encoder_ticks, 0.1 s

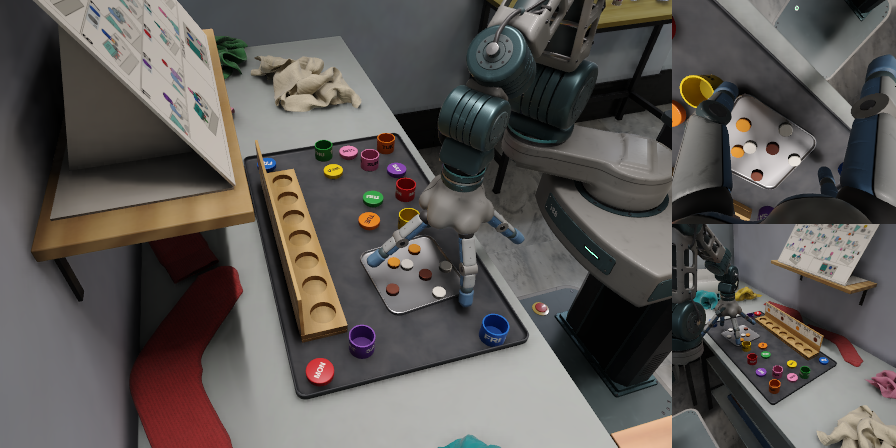R joints 40 -72 4 135 0 41 -53, 416 34 43, 0 0 -100, 9 100 0, 158, tips 0 -89 159, 124 0 138, 0 88 160, -124 0 138. Torso joints 527. Base. Camera 746 526 650, -20 -70 -69, -96 28 -1
2507,1230,2098,3581,2048,2515,1440,158,0,-89,159,124,0,138,0,88,160,-124,0,138,527,0,0,2048

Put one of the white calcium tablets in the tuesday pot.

2507,1229,2098,3581,2048,2515,1440,160,0,-90,157,124,0,138,0,90,158,-124,0,138,527,0,0,2048
